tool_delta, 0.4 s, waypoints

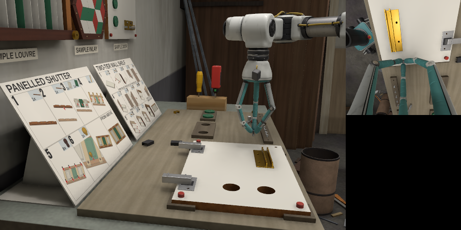R 242 265 939, 1 100 0, -70 1 71, 6, tips 0 -9 199, 8 5 199, -9 5 199. Base. Camera 360, 0 23 97, 100 -1 0

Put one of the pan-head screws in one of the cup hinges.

R610482500500501534494t500502498i497498499m505498498 B500500500
